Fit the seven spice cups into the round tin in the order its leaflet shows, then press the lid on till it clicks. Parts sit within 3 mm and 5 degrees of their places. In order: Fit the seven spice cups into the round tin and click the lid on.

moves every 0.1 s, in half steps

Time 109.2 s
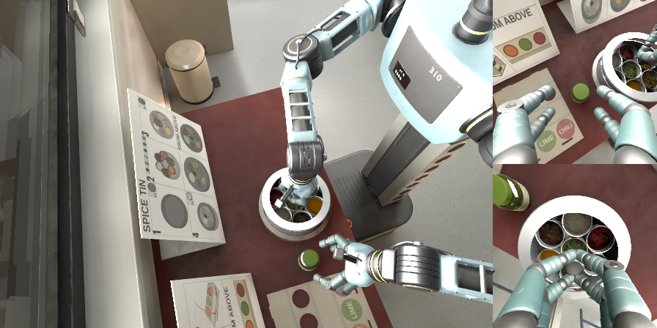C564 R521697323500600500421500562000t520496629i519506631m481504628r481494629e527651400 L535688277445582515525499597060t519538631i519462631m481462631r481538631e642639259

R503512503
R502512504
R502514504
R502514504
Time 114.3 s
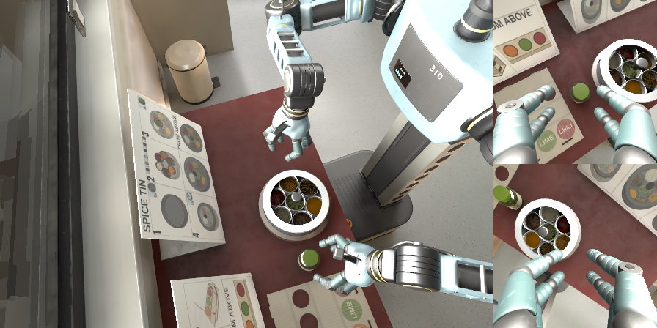C564 R514675347487598484421500562033t519476631i519525631m481524631r481476631e516645429 L535688277445582515525499597060t519538631i519462631m481462631r481538631e642638259

done
